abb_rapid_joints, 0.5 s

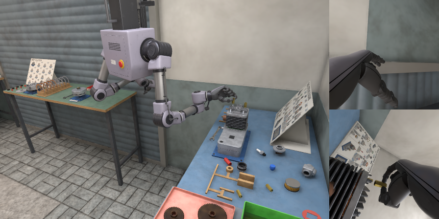R joints -15 11 104 -91 -64 20, 372 -472 230, -10 -99 0, 95 -10 29, 2, tips 15 33 108, 22 55 109, 5 45 63, -12 43 56, -28 41 51. L joints -30 12 139 158 60 165, 344 282 110, 24 63 -74, -96 26 -8, 96, tips 15 12 123, 26 -105 124, 5 -106 125, -16 -106 122, -40 -102 103. Torso joints 482. Base. Camera -673 -1062 707, 59 69 -42, 74 -67 -6
T_ROB_R: MoveAbsJ [-15.4,11.2,104.1,-91.3,-63.7,20.3], vmax, fine, tool0;
T_ROB_R: g_MoveTo 2.4;
T_ROB_R: Set_thumb [15.5,32.6,108.1];
T_ROB_R: Set_index [21.6,55.0,109.3];
T_ROB_R: Set_middle [5.0,44.9,62.6];
T_ROB_R: Set_ring [-11.8,42.9,56.0];
T_ROB_R: Set_little [-27.8,40.6,51.0];
T_ROB_L: MoveAbsJ [-29.8,12.2,139.1,158.3,60.5,165.0], vmax, fine, tool0;
T_ROB_L: g_MoveTo 96.0;
T_ROB_L: Set_thumb [15.0,12.0,123.1];
T_ROB_L: Set_index [25.9,-105.4,124.4];
T_ROB_L: Set_middle [5.0,-106.2,125.3];
T_ROB_L: Set_ring [-16.1,-106.3,121.7];
T_ROB_L: Set_little [-39.7,-102.0,103.2];
Set_torso [482.3];
Set_base [0.0,0.0,0.0];

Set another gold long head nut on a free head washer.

T_ROB_R: MoveAbsJ [-15.6,11.2,102.1,-92.3,-63.9,23.3], vmax, fine, tool0;
T_ROB_R: g_MoveTo 0.0;
T_ROB_R: Set_thumb [17.8,41.6,104.1];
T_ROB_R: Set_index [20.6,48.0,106.3];
T_ROB_R: Set_middle [5.0,44.7,63.0];
T_ROB_R: Set_ring [-11.7,43.0,56.0];
T_ROB_R: Set_little [-27.7,40.7,51.0];
